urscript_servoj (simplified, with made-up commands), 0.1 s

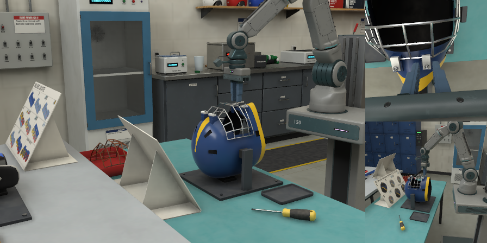R joints 3 17 -24 118 9 47 -23, 447 -164 1063, 0 0 -100, -16 -99 0, 20. Torso joints 596. Base. Camera 1641 934 1331, -63 -75 -22, -77 64 -1
servoj([0.0456, 0.3016, -0.4125, 2.0545, 0.1652, 0.8162, -0.3968])
rq_move(208)
set_torso([0.596])
set_base([0.000, 0.000, 0.0000])

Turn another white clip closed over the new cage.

servoj([0.1044, 0.3288, -0.3395, 1.9674, 0.1417, 0.8689, -0.6830])
set_base([0.000, 0.000, 0.0005])
